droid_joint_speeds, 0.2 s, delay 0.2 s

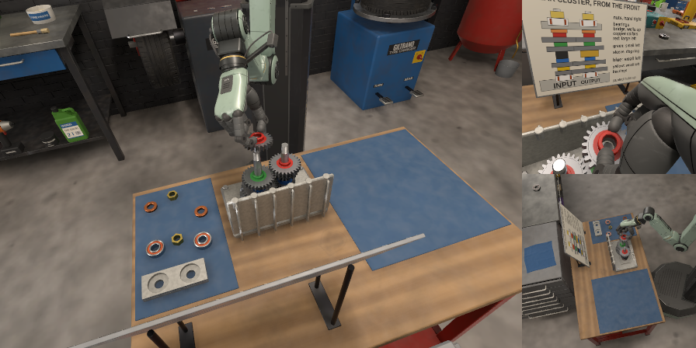R joints 1 3 134 13 -96 24, 541 79 226, 6 41 -91, 98 -19 -2, 14, tips 22 32 130, 24 77 131, 8 54 76, -13 52 67. Torso joints 678. Base. Camera 1082 241 666, -68 -20 -70, -23 97 -6

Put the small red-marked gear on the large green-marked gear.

[0.02, 0.00, -0.02, 0.02, 0.01, -0.02, 1.00, 0.000, 0.000, 0.000, 0.000, 0.000, 0.000, 0.000, 0.000, 0.000, 0.000, 0.000, 0.000, 0.000, 0.000, 0.000, 0.00]
